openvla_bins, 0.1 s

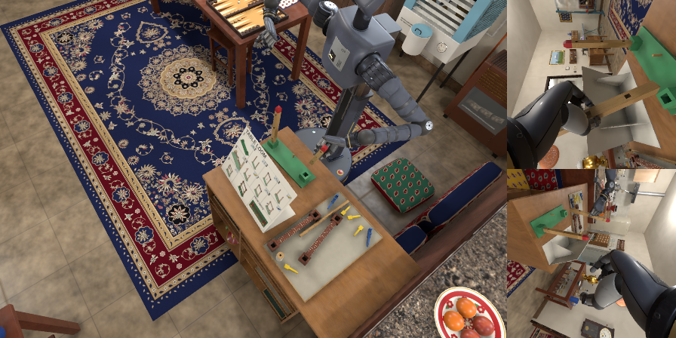R 30 -586 1571, -66 72 22, 63 69 -36, 30, tips 15 16 124, 15 78 125, 6 43 74, -10 40 66, -21 39 60. L 298 -65 1492, -63 74 24, 73 67 -15, 8, tips 16 -30 124, 15 -61 125, 7 -45 63, -10 -43 56, -22 -42 51. Base. Camera 1499, 4 -50 -87

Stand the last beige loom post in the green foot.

128 128 128 128 128 128 82 128 128 128 128 128 128 128 128 128 128 128 128 128 128 128 127 126 132 116 127 136 0 128 128 128 128 128 128 128 128 128 128 128 128 128 128 128 128 128 128
